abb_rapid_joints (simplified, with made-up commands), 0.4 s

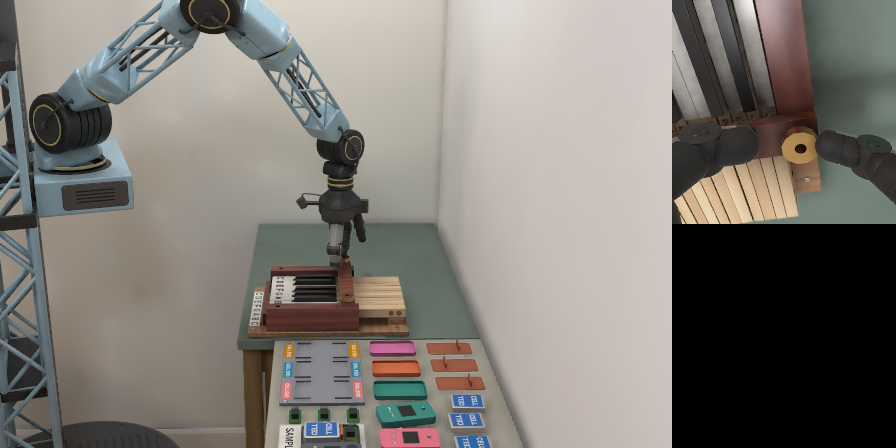R joints 52 51 42 113 -56 39 -34, 631 -199 91, 1 0 -100, 50 86 0, 38, tips 0 -29 158, 30 122 160, 0 32 161, -30 125 157. Torso joints 581. Camera 3 -2009 833, 31 90 -32, 95 -32 0
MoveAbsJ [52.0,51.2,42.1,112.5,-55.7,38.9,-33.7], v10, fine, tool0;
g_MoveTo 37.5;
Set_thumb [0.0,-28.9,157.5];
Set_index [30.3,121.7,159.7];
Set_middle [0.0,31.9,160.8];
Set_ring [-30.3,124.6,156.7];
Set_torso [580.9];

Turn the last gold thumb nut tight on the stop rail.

MoveAbsJ [52.4,53.1,42.8,108.7,-55.3,41.6,-39.4], v80, fine, tool0;
g_MoveTo 28.9;
Set_thumb [0.0,-29.6,157.6];
Set_index [30.3,126.1,155.3];
Set_middle [0.0,22.9,159.1];
Set_ring [-30.3,124.2,157.2];
